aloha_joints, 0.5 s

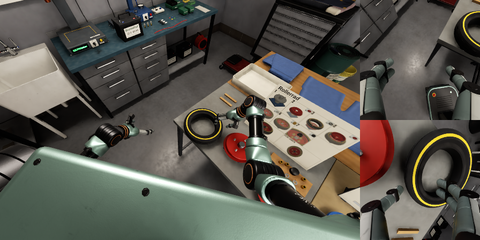R joints 27 -1 66 21 -93 -89, 560 -142 96, 0 37 -93, 0 93 37, 68, tips 0 -43 146, 12 42 147, -12 42 147. L joints -32 35 127 22 -53 103, 403 301 151, 60 -11 -79, -18 -98 0, 107, tips 0 63 145, 12 -61 147, -12 -62 147. Torso joints 931. Base. Camera 119 17 797, 50 12 -86, 23 -97 0
[-0.551, 0.610, 2.220, 0.375, -0.924, 1.793, 0.85, 0.000, 0.063, 0.145, 0.012, -0.061, 0.147, -0.012, -0.062, 0.147, 0.467, -0.016, 1.157, 0.370, -1.615, -1.547, 0.54, 0.000, -0.043, 0.146, 0.012, 0.042, 0.147, -0.012, 0.042, 0.147, 0.931, 0.000, 0.000, 0.000]

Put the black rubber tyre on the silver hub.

[-0.551, 0.610, 2.220, 0.375, -0.924, 1.793, 0.85, 0.000, 0.063, 0.145, 0.012, -0.061, 0.147, -0.012, -0.062, 0.146, 0.497, -0.015, 0.939, 0.374, -1.440, -1.615, 0.54, 0.000, -0.043, 0.146, 0.012, 0.042, 0.147, -0.012, 0.042, 0.147, 0.931, 0.000, 0.000, 0.000]
